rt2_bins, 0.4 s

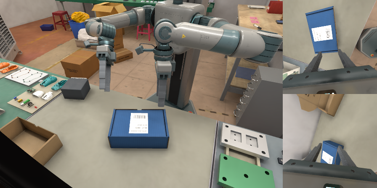R 746 135 184, 51 49 -71, -51 -49 -71, 70. L 623 347 174, 12 11 -99, -71 -69 -16, 70. Base. Camera 1022 643 595, -54 -55 -63, -71 71 -1

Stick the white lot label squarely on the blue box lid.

0 128 128 128 128 128 128 115 93 146 143 133 122 128 116 128 128 128
